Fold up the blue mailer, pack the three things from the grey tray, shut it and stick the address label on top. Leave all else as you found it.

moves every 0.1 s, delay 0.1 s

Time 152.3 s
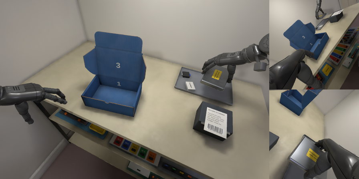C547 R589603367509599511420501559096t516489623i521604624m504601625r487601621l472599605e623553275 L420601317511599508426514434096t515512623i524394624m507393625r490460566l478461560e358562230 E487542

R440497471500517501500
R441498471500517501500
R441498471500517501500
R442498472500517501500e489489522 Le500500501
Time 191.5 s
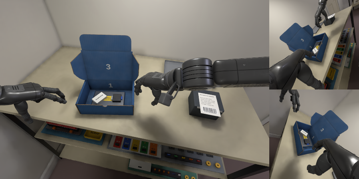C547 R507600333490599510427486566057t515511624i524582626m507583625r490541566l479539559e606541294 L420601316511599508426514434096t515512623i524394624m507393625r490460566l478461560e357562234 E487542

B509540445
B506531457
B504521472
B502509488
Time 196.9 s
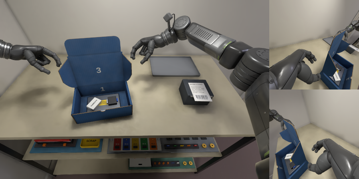C547 R500589380448568448433506574045t515517624i524577625m507577625r490540566l479539559e576556318 L410589361568568473469494405045t515483625i524423625m507424625r490460566l479461560e383562275 E487542

hold
L501500500
hold
R500499498
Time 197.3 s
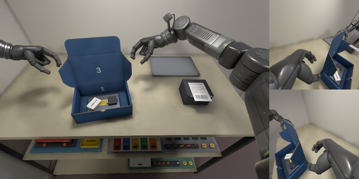C547 R500590380448568448433506574045t515517624i524577625m507577625r490540566l479539559e576556318 L411590362568568473469494405045t515483625i524423625m507424625r490460566l479461560e383562276 E487542

hold
hold
hold
R485498494 L516498500
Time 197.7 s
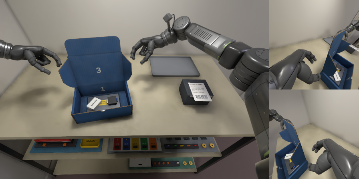C547 R499590380448568448433506574045t515517624i524577625m507577625r490540566l479539559e576557318 L410590362568568474469494405045t515483625i524423625m507424625r490460566l479461560e383562276 E487542

R471498489501500500500 L531498502501500500500
R466497486 L537498502
R471497487 L532498501
R478497487 L525497497
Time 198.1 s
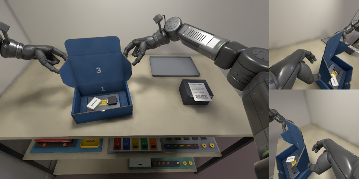C547 R489589377448568448433505574045t515517624i524577625m507577625r490540566l479539559e574556319 L422590363568569474469495405045t515483625i524423625m507423625r490460566l479461560e383563275 E487542

R485498486 L520497493e495499495
R490498483503500501500e509495497 L517498488502500501500
R491498479506500502500t501500501 L518498484505500501500
R497500475510500502500 L515500478511500502500t501499499
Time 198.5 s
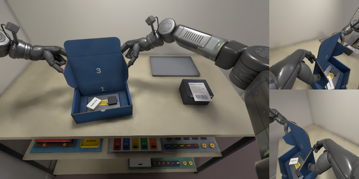C547 R482589370448570451433502574045t514517624i524577625m507577625r490540566l479539559e577554317 L431589359567570476469497405046t514484625i524423625m507423625r490460566l479461560e379564271 E487542

R502503472515500503500 L510503473516500503500
R506507471518500504500 L507507471518500503500
R506511471518500504500 L507510472518500503500t502500500
R505514474518500504500 L506513474518500504500e483509467
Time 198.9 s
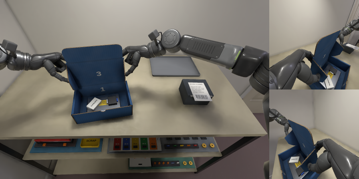C547 R484592360444577468434482573045t515517625i524577625m507577625r490540566l479539559e590556312 L434592349564577494469518407045t514483624i524423625m507423625r490460566l479461560e369568257 E487542

R505516476518500504500 L506516476518500504500e486509468
R505520477518500504500t502500500 L505520477518500504500e489511470
R504521479518500504500 L505521479518501503500t502500501i500501500e492514473
R503523482518500504500 L504523483518501503500
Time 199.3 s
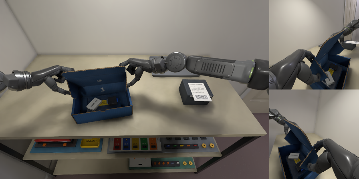C547 R485600352440579489435460565046t515517625i524578625m507577625r490540566l479539559e598558307 L435600342559579513467539414046t515483624i524422625m507423625r490460566l479461560e364572245 E487542

R502522485517500504500 L504523486517500503500
R501514491511500503500i500498500 L503514492511500502500i500502500
Rt501501499 L501506496505500501500t501499500
R500501499
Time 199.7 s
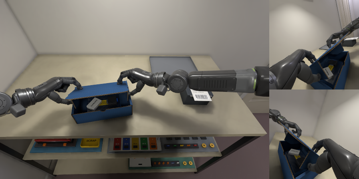C547 R486606349436577502438447558046t515516625i524578625m507577625r490540566l479539559e599556306 L436605339557578526465552422046t516484625i524422625m507423625r490460566l479461560e364577239 E487542

Ri500497500 Li499502500
hold
L500499499t501500500i499501501m500498501
L489491497t500506500i500494501m500493501
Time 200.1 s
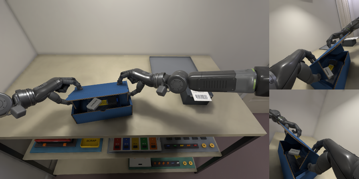C547 R486606349436577501438448558046t515516624i524577625m507577625r490540566l479539559e599556306 L436606338557578527465552422047t516484625i523423626m507423625r490460566l479461560e364578239 E487542

Ri499497500 L473480494499500500500t500513499i500487500m500487500
Rt501502501 L467463498495500499500t500520499i500482499m500484499
L473449504490499498500t500519499i500482499m500483499
L488439510488497500500t500516499i500485499m500483500
